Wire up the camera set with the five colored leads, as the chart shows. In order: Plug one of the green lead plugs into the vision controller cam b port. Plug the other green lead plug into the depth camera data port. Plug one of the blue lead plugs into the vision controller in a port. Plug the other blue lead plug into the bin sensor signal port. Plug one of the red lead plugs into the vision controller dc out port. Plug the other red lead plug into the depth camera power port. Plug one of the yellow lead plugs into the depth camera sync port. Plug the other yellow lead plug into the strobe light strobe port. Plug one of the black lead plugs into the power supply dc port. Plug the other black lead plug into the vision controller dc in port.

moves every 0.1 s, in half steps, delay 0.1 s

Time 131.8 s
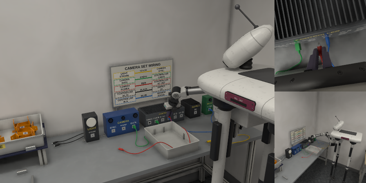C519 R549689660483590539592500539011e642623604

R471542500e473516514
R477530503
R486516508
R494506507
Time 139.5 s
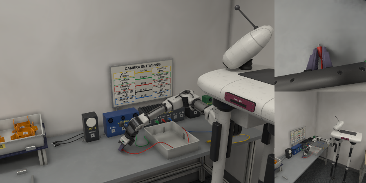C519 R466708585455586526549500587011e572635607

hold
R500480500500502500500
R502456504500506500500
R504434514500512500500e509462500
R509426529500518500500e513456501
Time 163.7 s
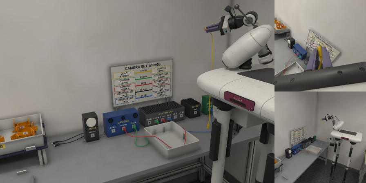C519 R596533610420526554535447577012e673603567

B501517500
B502520500
B502522500
B502525500
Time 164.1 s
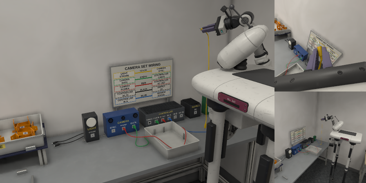C519 R589533608420526554535447577012e667603565

B502528500
B502530500
B503532500
B503535500
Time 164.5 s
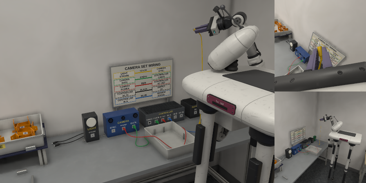C519 R578533604420526554535447577012e656603561

B503537500
B503539500
B503541500
B503542500
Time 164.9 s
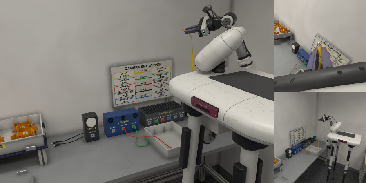C519 R563533599420526554535447577012e640603556

B503543500
B504544500
B504544500
B504545500
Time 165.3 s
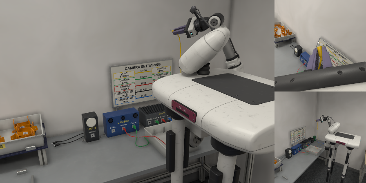C519 R545533592420526554535447577012e623603550

B503546500
B503546500
B504545500
B504545500
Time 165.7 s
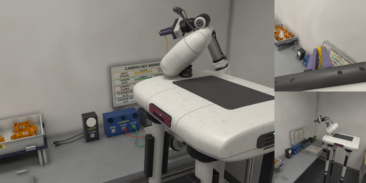C519 R526533586420526554535447577012e604603543

B504544500
B503543500
B503542500
B503541500
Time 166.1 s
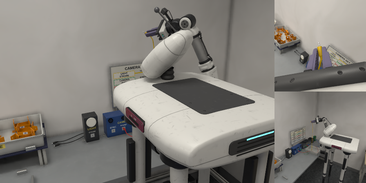C519 R508533580420526554535447577012e586603537

B504540500
B503538500
B503536500
B503533500
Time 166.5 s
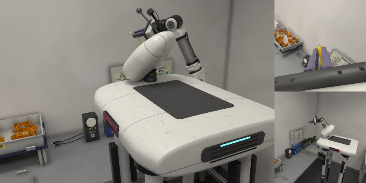C519 R493533575420526554535447577012e569603531

B503531500
B502529500
B502526500
B502523500
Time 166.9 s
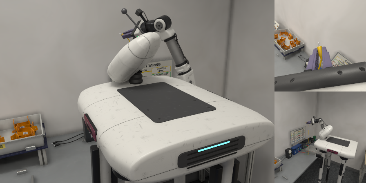C519 R479533570420526554535447577012e556603527

B501521500
B501518500
B501515500
B501511500
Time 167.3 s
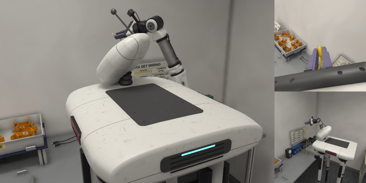C519 R470533567420526554535447577012e548603524

B501508500
B501505500
hold
hold
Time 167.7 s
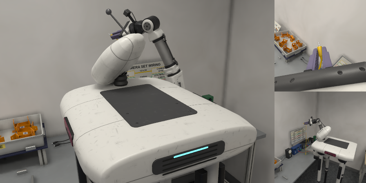C519 R466533566420526554535447577012e544603523

hold
hold
hold
hold
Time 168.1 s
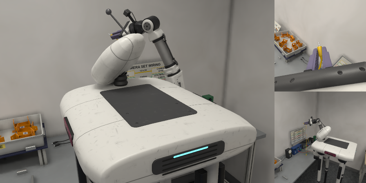C519 R466533566420526554535447577012e544603523

hold
hold
hold
hold
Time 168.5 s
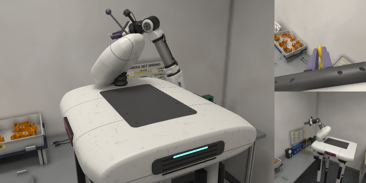C519 R466533566420526554535447577012e544603523

hold
hold
hold
hold
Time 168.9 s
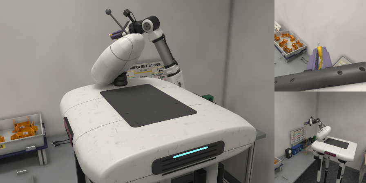C519 R466533566420526554535447577012e544603523

hold
hold
hold
hold
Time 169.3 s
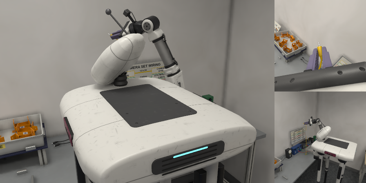C519 R466533566420526554535447577012e544603523

hold
hold
hold
hold
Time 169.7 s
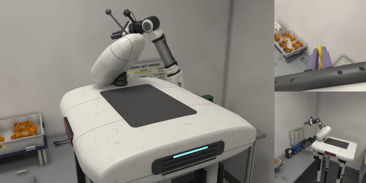C519 R466533566420526554535447577012e544603523

hold
hold
hold
hold
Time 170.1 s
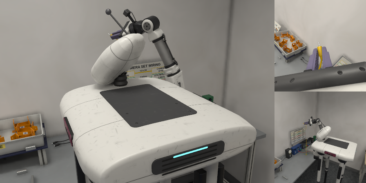C519 R466533566420526554535447577012e544603523

hold
hold
hold
hold
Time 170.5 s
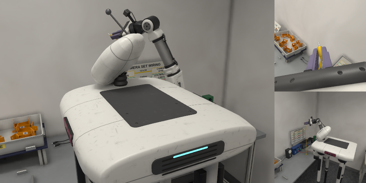C519 R466533566420526554535447577012e544603523

R477508497496504502500
R454516494491510504500
R428522490488514508500e498482486
R412528489484518509500e494474485
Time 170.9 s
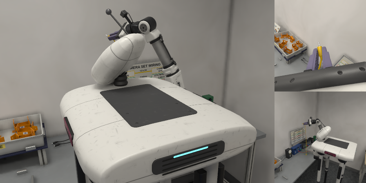C519 R461535565422527556539450577012e544602522

R401532489483520510500e477474512
R399534490483520512500e458478543
R402542491482520513500e449482553
R411550491480522513500e450482546
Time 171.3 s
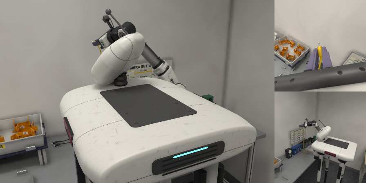C519 R441542563429529564553463576012e539597525

R432562491479524512500e464486531
R458576495477526512500
R492588501476526511500
R520596506475526509500
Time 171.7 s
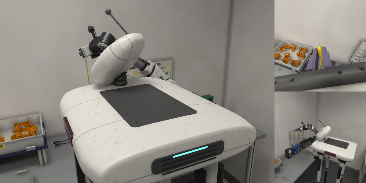C519 R426555561438533571569480569012e532594531

R548592514478522505500e542538481
R569584517481518502500e551552477
R581576519482514499500e553562476
R584574522484514498500e552566475
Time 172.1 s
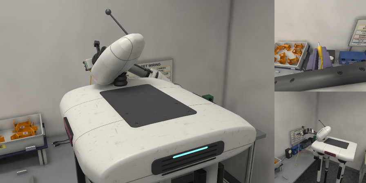C519 R435575564449542575581493559012e540601528

R580576523486514498500e547566473
R576580523486512498500e542570472
R564586526486510498500e535570476
R553594531487510495500e528566479
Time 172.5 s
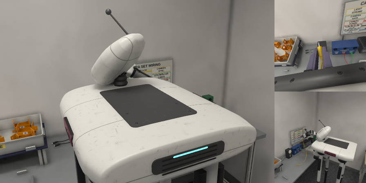C519 R453592569457551575586498551012e550617522

R539598533486510493500e520560487
R528602534486508493500e514558492
R520604535487506495500e509554491
R515604535489504494500e508554492
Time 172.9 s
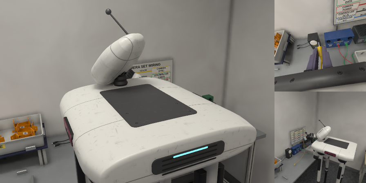C519 R462613576464560572589500545012e555631519

R514602536489504494500e503550497
R513602538489506494500
R511600543487504495500
R508598547487504495500e491542510
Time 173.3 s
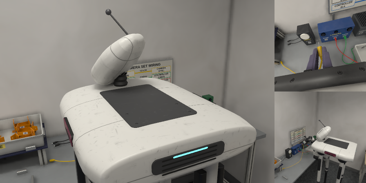C519 R465635584469567567591500542012e556642518

R505596555489504494500e490534513
R500592559490502493500e487530519
R496586565491502495500e480526529
R494582570491502495500e476524535
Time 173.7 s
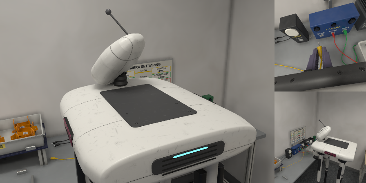C519 R466656596473574562592500540012e554651521

R493580573491502495500e471522539
R490578572491500495500e470522540
R492580565489500496500e469522538
R495578557489500496500e471520533
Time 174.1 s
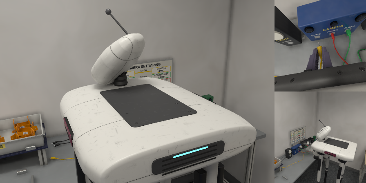C519 R464674611476579556592500539012e548656529

R496564545492500497500e476516526
R499544531495502498500
R500522515
R500506504
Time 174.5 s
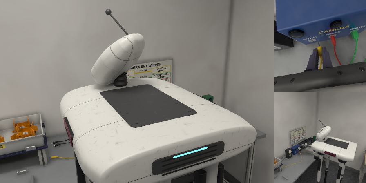C519 R463688621478583551592500539012e543660534

hold
hold
R487514499
R474530496497500499500
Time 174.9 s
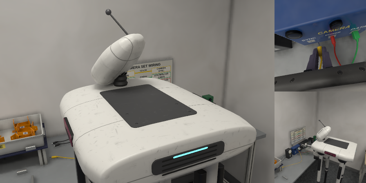C519 R463689622479583551592500539012e542661535

R468538497
R471538498
R475528502
R484516507
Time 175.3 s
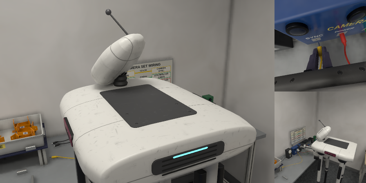C519 R456697621479584550592500539012e539664537

hold
hold
hold
hold
R496500506e496492506
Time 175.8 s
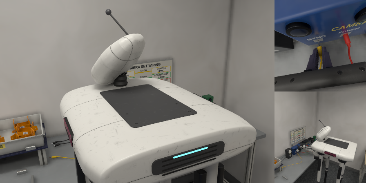C519 R455698622479584550592500539012e537665538

R494500511e493490510
R493500514
R493502514
R492502517
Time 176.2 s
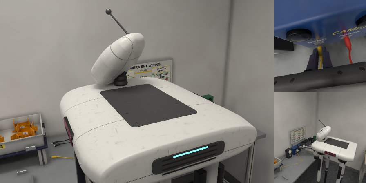C519 R454698624479584550592500539012e536664540

R492502517
R492502517
R490504522
hold
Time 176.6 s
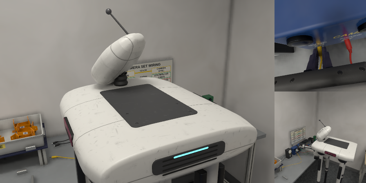C519 R453698626480585549592500539012e535663541

hold
R495502509
R498500505
R498500501
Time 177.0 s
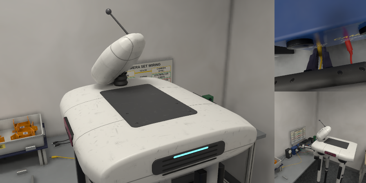C519 R453698626479585549592500539012e534664542

R499498498
R499498498
hold
hold
R499498498500500500514
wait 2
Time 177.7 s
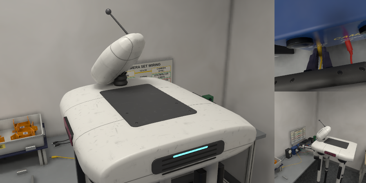C519 R453698626479584550592500539012e535664541

hold
hold
hold
R500488496500498500500
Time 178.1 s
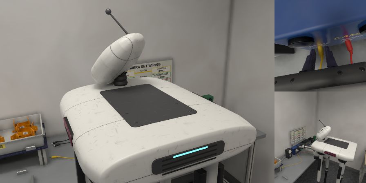C519 R453698626479584550592500539026e535664541

R502466490500496500500
R490450478500490500500e511474500
R463442462500480500500e505468506
R436454450500470500500e493476514
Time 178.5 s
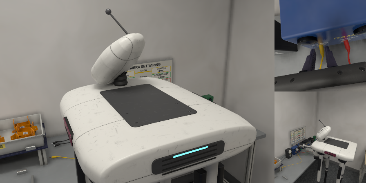C519 R452692623477584549591500542026e536661541

R419476446500464500500e484490518
R410494446501464502500e475500522
R406500446501462502500e471504524
R405500444501462502500e466506526
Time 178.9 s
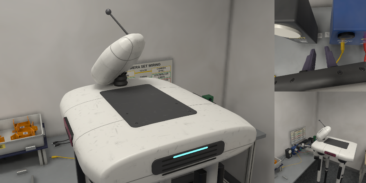C519 R439685614467584544580500560026e533658545

R407500443501462502500e462506528
R407500443501462502500e461500530
R408500445500462500500
R408500445500464500500
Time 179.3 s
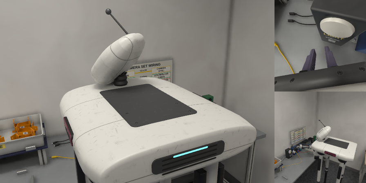C519 R416685600454583532557500582026e525659551

R407500443501464502500
R409500442501462502500e443500530
R409500442501462502500e437496530
R412502445501462502500e438498528
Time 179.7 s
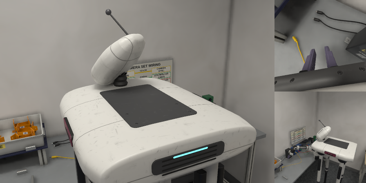C519 R396685587447583518532500595026e513659558

R415508446499462503500e436504524
R423520449500464500500
R434538455500466500500
R450544465501470502500
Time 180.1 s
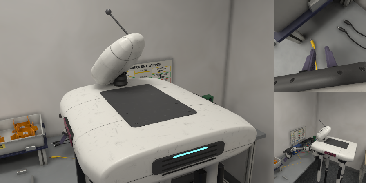C519 R378687575444583503504500600026e499659563

R466542478499476503500
R483530486500486500500
R493514494500494500500
hold
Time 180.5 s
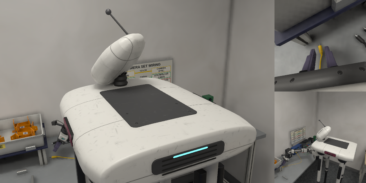C519 R370696570444582492487500599026e491664563

R501500502
hold
R500504500496500502495
R500510500490500507500
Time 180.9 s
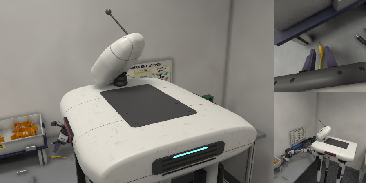C519 R370696570443582492486500599026e491665563

R498518501481502511500
R498526501475502513500e512544482
R498528501476502515500e509544481
R496526500482502513500
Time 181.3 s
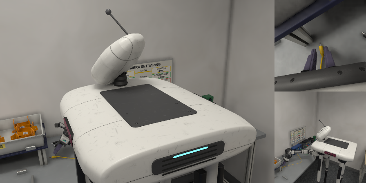C519 R370701570437575481486514598021e493672561

R495524498487500506500
R492524497495500502500
R495520498
R497510499
